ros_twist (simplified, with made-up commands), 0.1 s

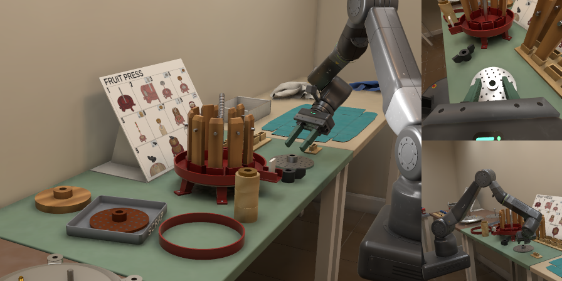R 461 -303 55, 29 74 -61, 93 -37 -1, 46. Base. Camera -51 1274 542, 43 -86 -28, -89 -45 2

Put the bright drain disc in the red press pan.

twist: {linear: {x: 0.001, y: 0.002, z: -0.004}, angular: {x: 0.00, y: 0.00, z: 0.00}}
gripper: {position: 0.046}
cmd_vel: {linear: {x: 0.000, y: 0.000}, angular: {z: 0.00}}
